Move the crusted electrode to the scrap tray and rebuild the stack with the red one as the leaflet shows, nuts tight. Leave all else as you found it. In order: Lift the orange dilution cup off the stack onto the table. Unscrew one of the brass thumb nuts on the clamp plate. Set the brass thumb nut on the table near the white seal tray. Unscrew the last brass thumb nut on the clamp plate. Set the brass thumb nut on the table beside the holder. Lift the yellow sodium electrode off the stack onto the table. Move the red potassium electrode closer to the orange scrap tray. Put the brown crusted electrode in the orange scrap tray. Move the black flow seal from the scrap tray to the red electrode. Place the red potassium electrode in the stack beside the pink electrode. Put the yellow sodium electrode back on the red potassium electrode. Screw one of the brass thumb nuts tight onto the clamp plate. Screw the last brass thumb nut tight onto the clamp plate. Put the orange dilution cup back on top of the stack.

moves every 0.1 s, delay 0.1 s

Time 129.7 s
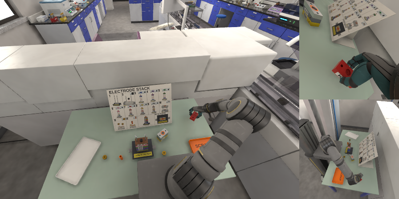C547 R581671370500600500435500576030t513517604i520560605m504560605e575571301 E492548

R497487506500549500500
R498493503500529500500
hold
hold
hold
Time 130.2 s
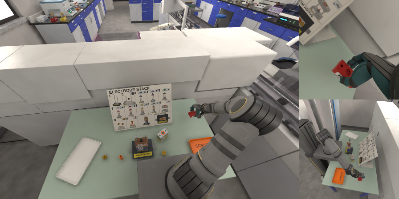C547 R580668371500600500474500597030t513517604i520560605m504560605e571564297 E492548

hold
B495503500
B485510500
B474517500
B464524500
B456529500
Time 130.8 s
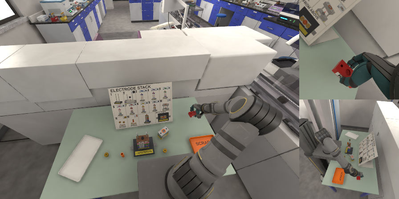C548 R580669371500600499474501597030t513517604i520560605m504560605e571564296 E492548

B449533501
B445536501
B444537500
B445537500
B447535500
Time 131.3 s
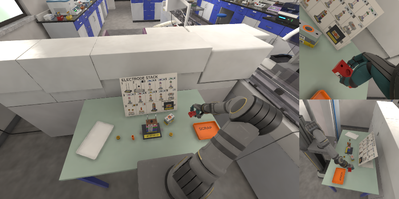C547 R580668371500600500474500597030t513517604i520560605m504560605e570564294 E492548

B452531500
Rt502533488 B460526500
B470520501
B480514501
B490506500
